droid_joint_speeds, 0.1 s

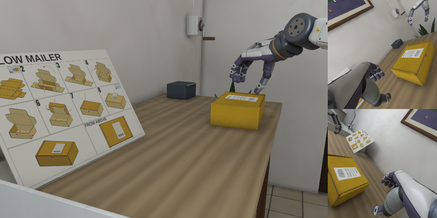R joints 62 67 -57 120 63 -45 25, 561 -202 972, 32 20 -93, 79 49 38, 70, tips 15 4 125, 21 89 126, 4 89 126, -12 90 122, -27 91 108. L joints 53 75 -51 124 68 -40 19, 529 230 952, 31 -20 -93, -78 51 -37, 50, tips 15 -14 125, 21 -79 125, 4 -79 125, -13 -80 122, -28 -82 110. Torso joints 611. Base. Camera 415 1091 1079, 40 -89 -24, -91 -41 0

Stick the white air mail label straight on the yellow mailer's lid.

[0.00, 0.00, 0.00, 0.02, -0.01, -0.01, 0.02, 0.27, 0.000, 0.000, 0.000, 0.000, 0.000, 0.000, 0.000, 0.000, 0.000, 0.000, 0.000, 0.000, 0.000, 0.000, 0.000, -0.03, 0.04, 0.00, 0.03, -0.03, 0.06, 0.02, 0.48, 0.000, 0.000, 0.000, 0.000, 0.000, 0.000, 0.000, 0.000, 0.000, 0.000, 0.000, 0.000, 0.000, 0.000, 0.000, 0.000, 0.000, 0.000, 0.00]
